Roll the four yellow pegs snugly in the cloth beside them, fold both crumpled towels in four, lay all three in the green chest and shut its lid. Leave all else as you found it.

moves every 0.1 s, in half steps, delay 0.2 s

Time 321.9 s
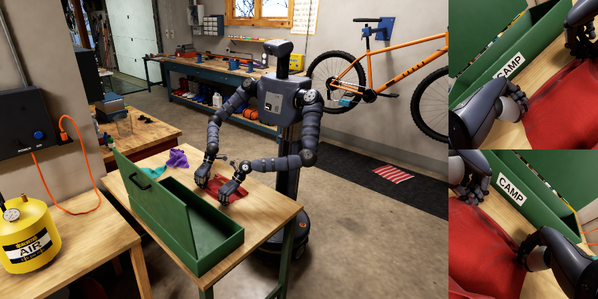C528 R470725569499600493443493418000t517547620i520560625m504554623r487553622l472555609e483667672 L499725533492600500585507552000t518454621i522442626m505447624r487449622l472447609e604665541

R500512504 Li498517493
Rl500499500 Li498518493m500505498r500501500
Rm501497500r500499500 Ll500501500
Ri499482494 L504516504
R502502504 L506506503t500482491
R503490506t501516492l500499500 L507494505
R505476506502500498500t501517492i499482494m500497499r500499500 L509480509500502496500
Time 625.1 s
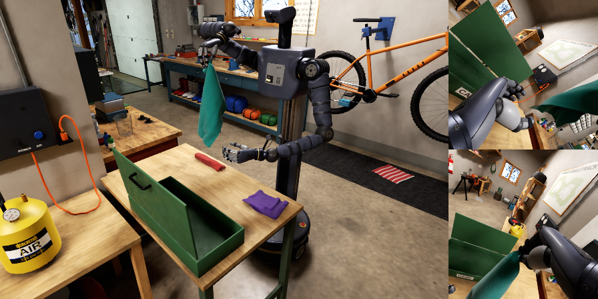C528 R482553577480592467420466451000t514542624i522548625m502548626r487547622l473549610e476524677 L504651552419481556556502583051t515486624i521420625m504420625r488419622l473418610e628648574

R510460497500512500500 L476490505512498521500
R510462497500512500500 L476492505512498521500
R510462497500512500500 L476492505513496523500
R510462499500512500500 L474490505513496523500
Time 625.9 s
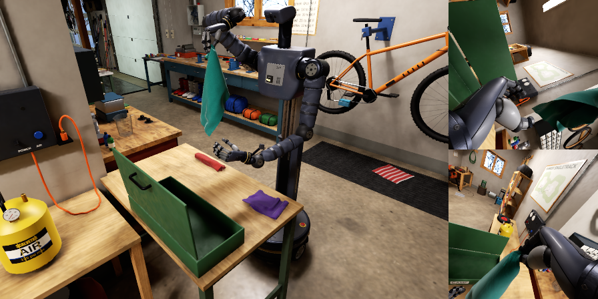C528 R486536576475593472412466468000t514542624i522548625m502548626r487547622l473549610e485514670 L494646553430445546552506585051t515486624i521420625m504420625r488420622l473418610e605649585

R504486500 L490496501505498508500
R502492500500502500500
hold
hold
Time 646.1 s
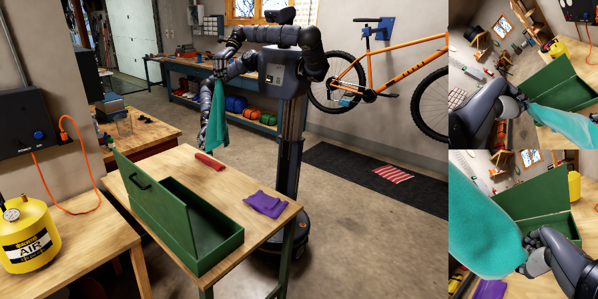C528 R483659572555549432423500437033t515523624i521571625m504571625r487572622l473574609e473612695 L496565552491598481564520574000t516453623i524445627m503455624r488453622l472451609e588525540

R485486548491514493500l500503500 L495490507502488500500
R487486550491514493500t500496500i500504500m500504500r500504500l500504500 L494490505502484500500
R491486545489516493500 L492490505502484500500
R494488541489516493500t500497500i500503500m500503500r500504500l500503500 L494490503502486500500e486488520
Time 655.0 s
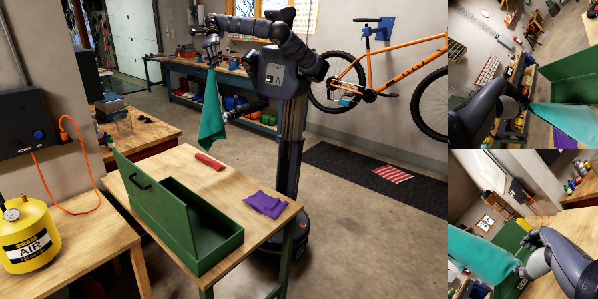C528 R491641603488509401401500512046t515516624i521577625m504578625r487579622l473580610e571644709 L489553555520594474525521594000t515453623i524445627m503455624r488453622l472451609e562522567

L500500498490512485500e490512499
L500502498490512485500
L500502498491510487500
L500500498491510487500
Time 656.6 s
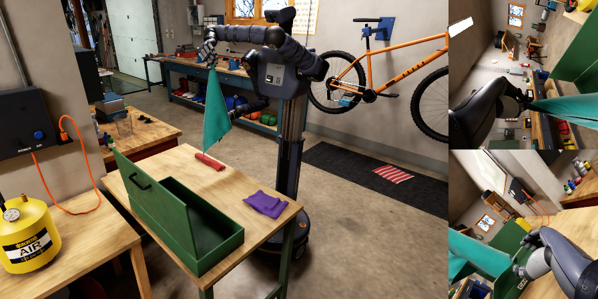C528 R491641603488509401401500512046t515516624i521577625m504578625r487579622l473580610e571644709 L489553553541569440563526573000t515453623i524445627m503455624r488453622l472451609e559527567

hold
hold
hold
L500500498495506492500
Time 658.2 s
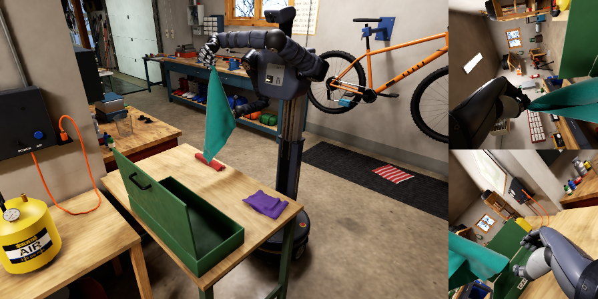C528 R491641603488509401401500512046t515516624i521577625m504578625r487579622l473580610e571644709 L490553551542542420584516552000t515452623i524445627m503455624r488453622l472451609e559531562

L502502498491510487500t504474486e503506488
L502502498490512485500e502512484
L502502498490512485500
L502502496490510485500
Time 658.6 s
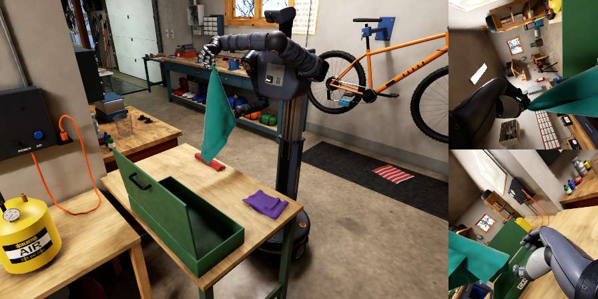C528 R491641603488509401401500512046t515516624i521577625m504578625r487579622l473580610e571644709 L490553550539532413589510544000t515452623i524445627m503455624r488453622l472451609e560532560

L502502498490510485500e510486499
L502500498493510487500
L502500498493510489500
L502502498495506490500
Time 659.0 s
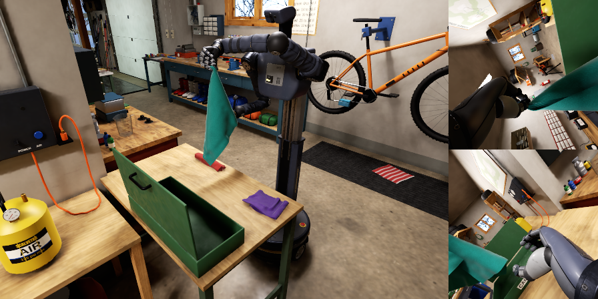C528 R491641603488509401401500512046t515516624i521577625m504578625r487579622l473580610e571644709 L490553549535523409593504537000t515452623i524445627m503455624r488453622l472451609e562530559

L502500498497504494500
hold
hold
L500500502
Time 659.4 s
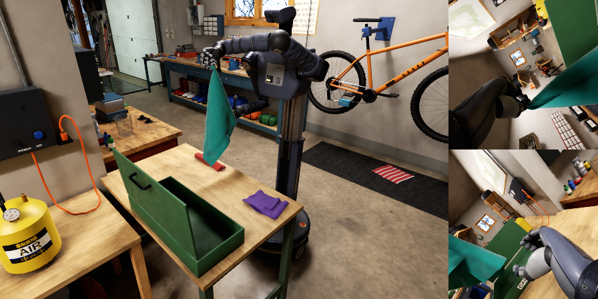C528 R491641603488509401401500512046t515516624i521577625m504578625r487579622l473580610e571644709 L490553548532518407595500533000t515452623i524445627m503455624r488453622l472451609e563530558

hold
hold
hold
hold
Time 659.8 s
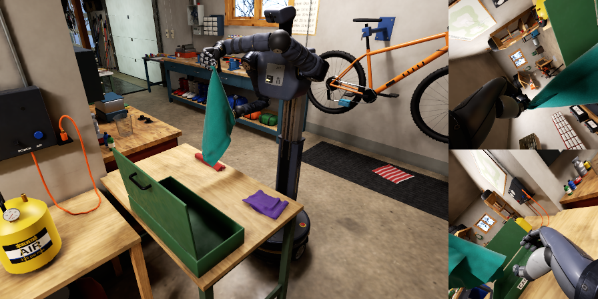C528 R491641603488509401401500512046t515516624i521577625m504578625r487579622l473580610e571644709 L490553549532518407595500533000t515452623i524445627m503455624r488453622l472451609e562530558

hold
hold
hold
hold
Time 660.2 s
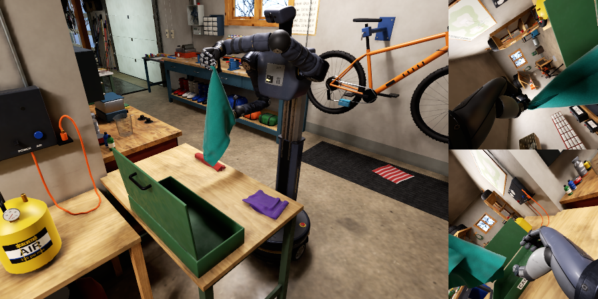C528 R491641603488509401401500512046t515516624i521577625m504578625r487579622l473580610e571644709 L490553549532518407595500533000t515452623i524445627m503455624r488453622l472451609e562530558

hold
hold
hold
hold
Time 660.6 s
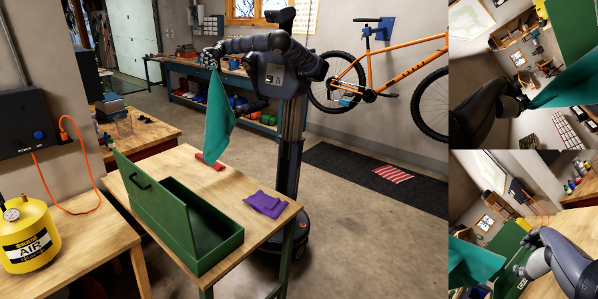C528 R491641603488509401401500512046t515516624i521577625m504578625r487579622l473580610e571644709 L490553549532518407595500533000t515452623i524445627m503455624r488453622l472451609e562530558

hold
hold
hold
hold
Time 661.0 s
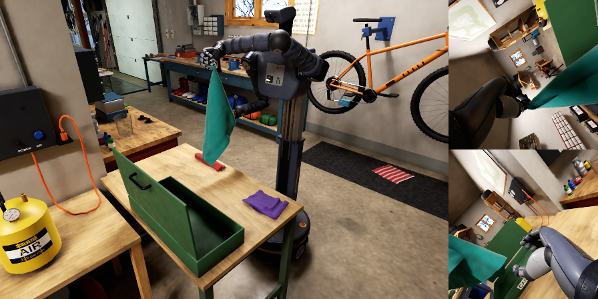C528 R491641603488509401401500512046t515516624i521577625m504578625r487579622l473580610e571644709 L490553549532518407595500533000t515452623i524445627m503455624r488453622l472451609e562530558

hold
hold
hold
hold
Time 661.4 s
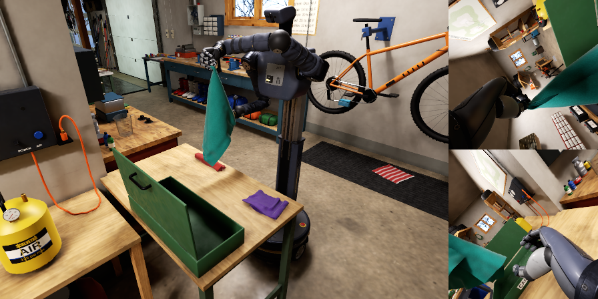C528 R491641603488509401401500512046t515516624i521577625m504578625r487579622l473580610e571644709 L490553549532518407595500533000t515452623i524445627m503455624r488453622l472451609e562530558

hold
hold
hold
hold
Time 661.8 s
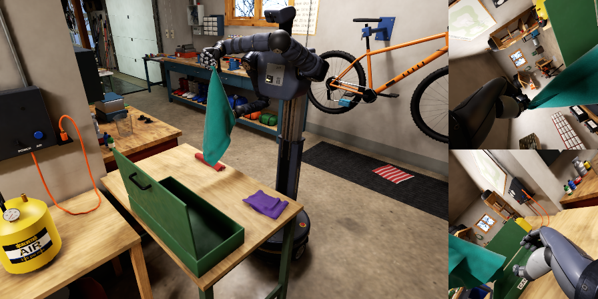C528 R491641603488509401401500512046t515516624i521577625m504578625r487579622l473580610e571644709 L490553549532518407595500533000t515452623i524445627m503455624r488453622l472451609e562530558

hold
hold
hold
hold
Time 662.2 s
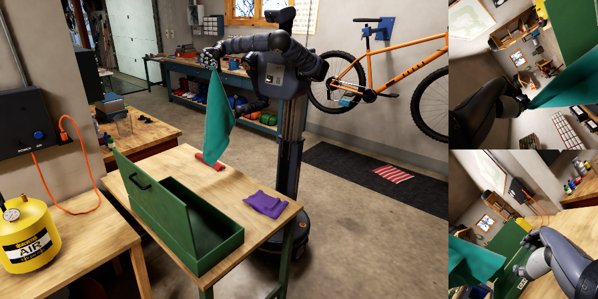C528 R491641603488509401401500512046t515516624i521577625m504578625r487579622l473580610e571644709 L490553549532518407595500533000t515452623i524445627m503455624r488453622l472451609e562530558

hold
hold
hold
hold
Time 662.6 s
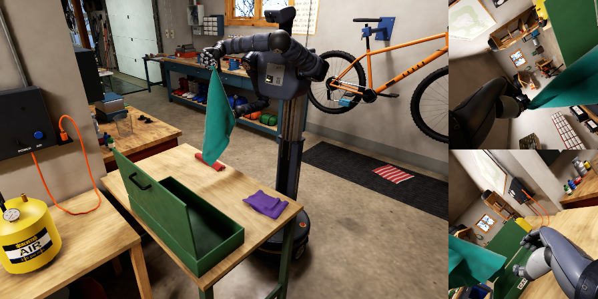C528 R491641603488509401401500512046t515516624i521577625m504578625r487579622l473580610e571644709 L490553549532518407595500533000t515452623i524445627m503455624r488453622l472451609e562530558

hold
hold
hold
hold
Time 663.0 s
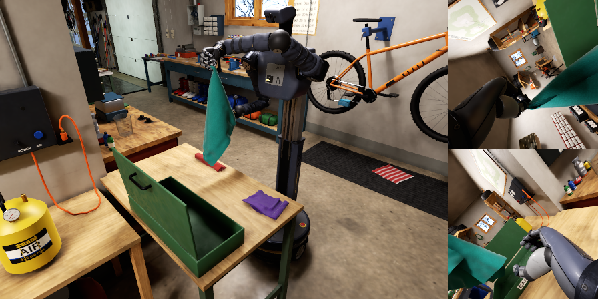C528 R491641603488509401401500512046t515516624i521577625m504578625r487579622l473580610e571644709 L490553549532518407595500533000t515452623i524445627m503455624r488453622l472451609e562530558

hold
hold
hold
hold
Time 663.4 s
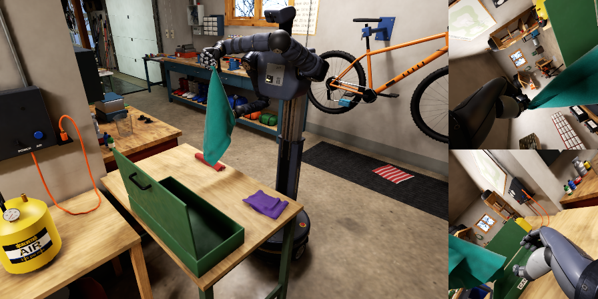C528 R491641603488509401401500512046t515516624i521577625m504578625r487579622l473580610e571644709 L490553549532518407595500533000t515452623i524445627m503455624r488453622l472451609e562530558

hold
hold
hold
hold
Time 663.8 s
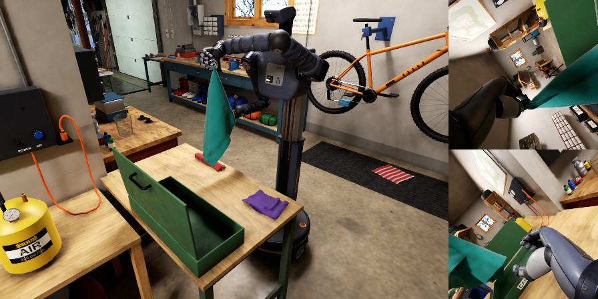C528 R491641603488509401401500512046t515516624i521577625m504578625r487579622l473580610e571644709 L490553549532518407595500533000t515452623i524445627m503455624r488453622l472451609e562530558

hold
hold
hold
hold
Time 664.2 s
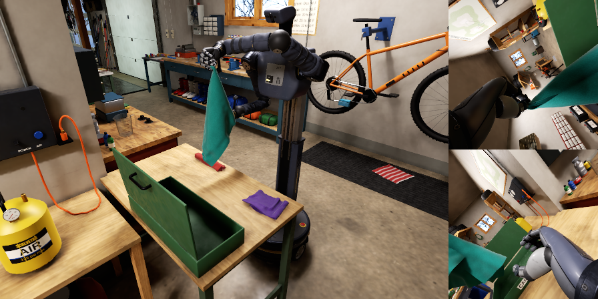C528 R491641603488509401401500512046t515516624i521577625m504578625r487579622l473580610e571644709 L490553549532518407595500533000t515452623i524445627m503455624r488453622l472451609e562530558

hold
hold
hold
hold
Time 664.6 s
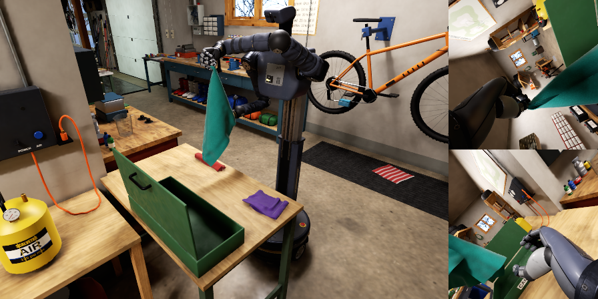C528 R491641603488509401401500512046t515516624i521577625m504578625r487579622l473580610e571644709 L490553549532518407595500533000t515452623i524445627m503455624r488453622l472451609e562530558

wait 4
Re498500502
Re487502509
Re474502519
Re463502526
R500500500e453502529
Re443500532
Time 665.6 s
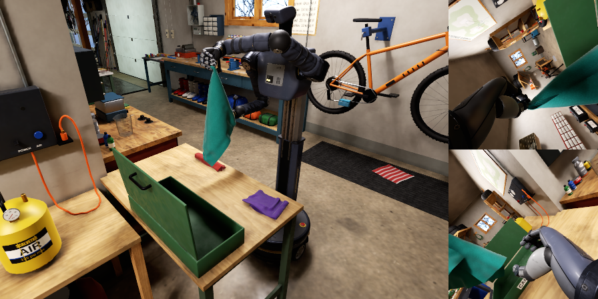C528 R491641603488509401401500512046t515516624i521577625m504578625r487579622l473580610e566644713 L490553549532518407595500533000t515452623i524445627m503455624r488453622l472451609e562530558

Re433498535
R500498500e421496535
Re413492534
Re405488529
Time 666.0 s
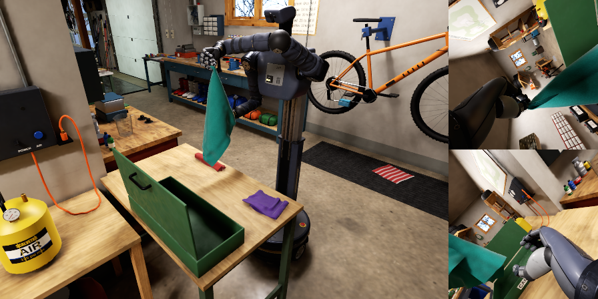C528 R491641603487509401401500513046t515516624i521577625m504578625r487579622l473580610e552644720 L490553549532518407595500533000t515452623i524445627m503455624r488453622l472451609e562530558

Re400484523
Re399480515
R502500500500502500500e422482507 L500498500498500500500
R504500500e460490498 L498498502e494508499
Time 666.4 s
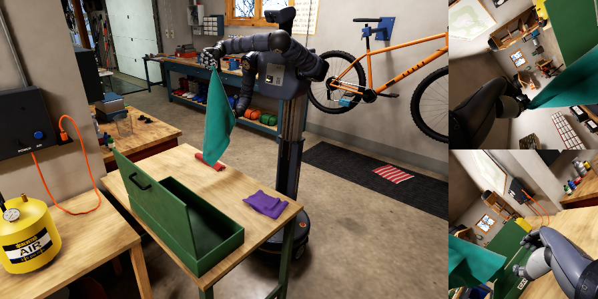C528 R491641603487509401401500513046t515516624i521577625m504578625r487579622l473580610e531641725 L490553549532518407595500533000t515452623i524445627m503455624r488453622l472451609e562530558

R508498499498506500500e495502492 L496498504498500498500e490514501
R512496499498510500500 L493498507496500498500e487514506
R516494498498512500500 L489496509496500498500e485512510
R516494498498514500500 L487494511494500499500e485514510
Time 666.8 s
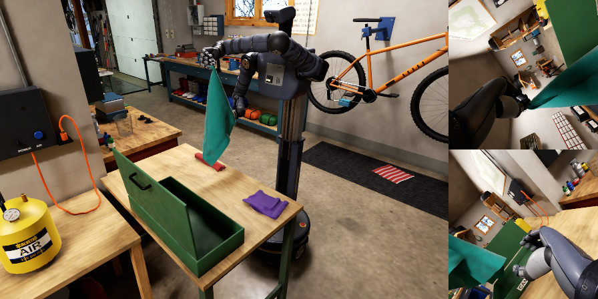C528 R492640603483508402402500517046t515516624i521577625m504578625r487579622l473580610e527641724 L489553550532516407595500533000t515452623i524445627m503455624r488453622l472451609e561532558

R516496496498516502500 L485494512494500497500e483514512
R516496496498516502500 L485494512494500497500e483512514
R518496498498514500500 L485494512494500499500e485512512
R518496498498514500500 L485496512494500499500e485512514
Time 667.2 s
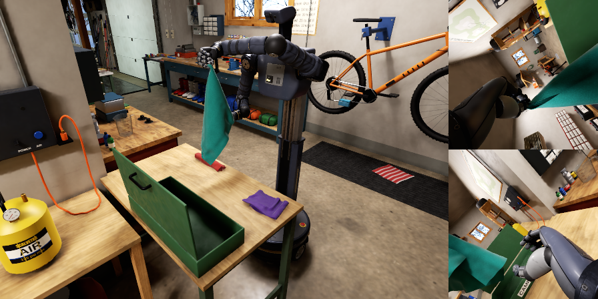C528 R495639602473507404404499527046t515516624i521577625m504578625r487579622l473580610e536644719 L486551552533512406594500533000t515452623i524445627m503455624r488453622l472451609e557535561

R516496498498516500500 L485494512494500499500e487514511
R516496496498516500500 L485494512494500499500e489512511
R516494496498514500500 L487494511494500499500e487512511
R516494496498514502500 L487494511494500497500e487512513
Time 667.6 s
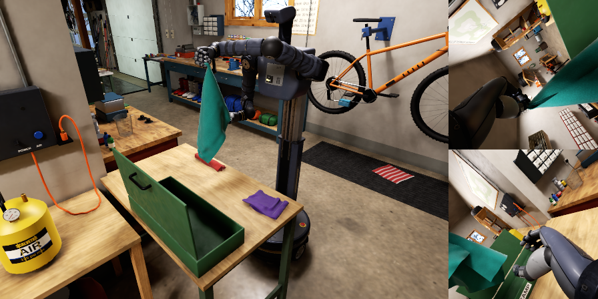C528 R499638602461505408408500539046t515516624i521577625m504578625r487579622l473580610e543647714 L482550555533507406594500533000t515452623i524445627m503455624r488453622l472451609e554538564

R518496498498516502500 L485496512496502496500e487512513
R518496498498516500500e521508472 L485494512494502499500e487512513
R516494498498516500500e509506473 L485494512494500499500e488512515
R516494496498514500500e507508471 L485496512494500499500e488512515
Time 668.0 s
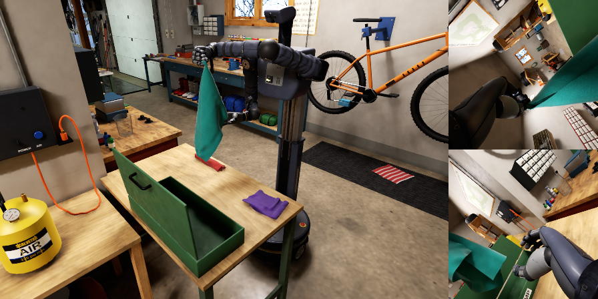C528 R501637602452504413412499548046t515516624i521577625m504578625r487579622l473580610e550649708 L479549557532503405595500532000t515452623i524445627m503455624r488453622l472451609e551540567

R514496496498514500500e509508471 L485496512494500499500e488514515
R516496496498516502500e509506469 L485494512494500497500e488514515
R516494496498516502500e507506469 L487494509494500497500
R516494496498514500500e507506469 L487494511494500499500
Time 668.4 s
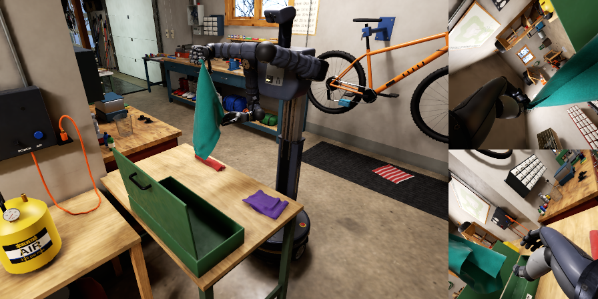C528 R504636601442503419418500558046t515516624i521577625m504578625r487579622l473580610e551650702 L476548559533499405595500533000t515452623i524445627m503455624r488453622l472451609e549543570

R516496496498514500500e505504471 L487494511494500499500
R514496496498514500500e503504472 L487494511e492508515
R510496499498510500500e497504476 L489496507496500498500e491514509
R508498499498506500500e492504485 L492500505e494514505
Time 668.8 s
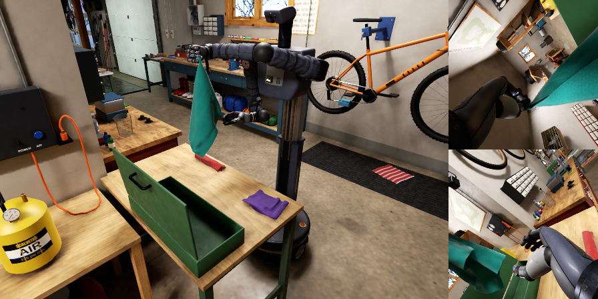C528 R507635601433501426426500567046t515516624i521577625m504578625r487579622l473580610e553651695 L473546562533494406594500533000t515452623i524445627m503455624r488453622l472451609e547544574

Re491502491 Le496508502
R502498500500502500500
hold
hold
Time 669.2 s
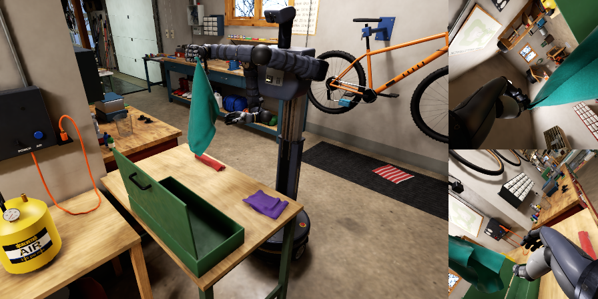C528 R508634601430500428428501570046t515516624i521577625m504578625r487579622l473580610e551652693 L472546562533493406594500533000t515452623i524445627m503455624r488453622l472451609e546546575

L500498500
hold
hold
hold
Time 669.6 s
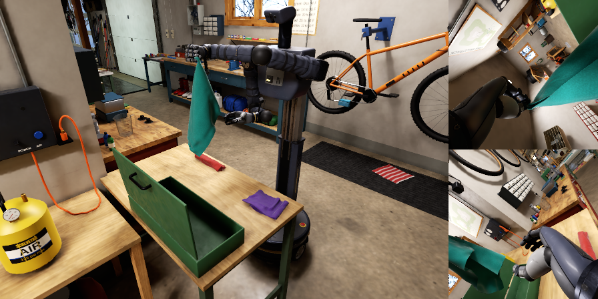C528 R509634601430500429429501570046t515516624i521577625m504578625r487579622l473580610e552652693 L472546562533493406594500533000t515452623i524445627m503455624r488453622l472451609e546546575

R500500500
hold
hold
hold
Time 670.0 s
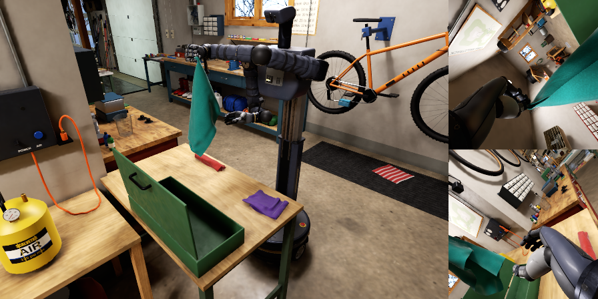C528 R509634601430500429429501570046t515516624i521577625m504578625r487579622l473580610e552652693 L472546563533493406594500533000t515452623i524445627m503455624r488453622l472451609e546546575

hold
hold
hold
hold
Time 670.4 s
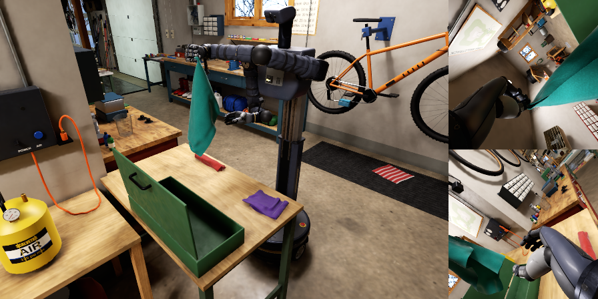C528 R508634601430500429429501570046t515516624i521577625m504578625r487579622l473580610e552652693 L472546563533493406595500533000t515452623i524445627m503455624r488453622l472451609e546546575

hold
hold
hold
hold
